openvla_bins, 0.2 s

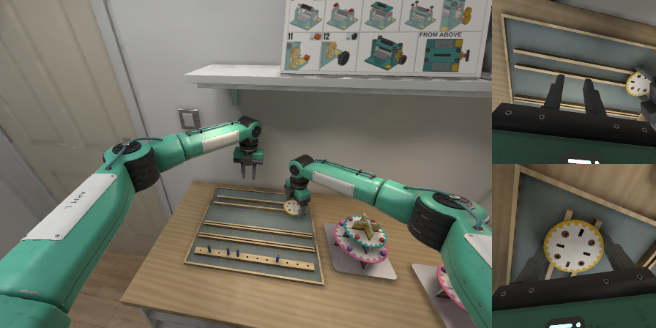R 201 182 789, 0 83 55, 37 51 -77, 85. L 11 48 771, 1 83 55, 99 7 -12, 30. Base. Camera 614, 0 -83 -55

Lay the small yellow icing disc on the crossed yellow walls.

128 126 128 128 128 128 178 128 128 128 128 128 128 70 128 128 128
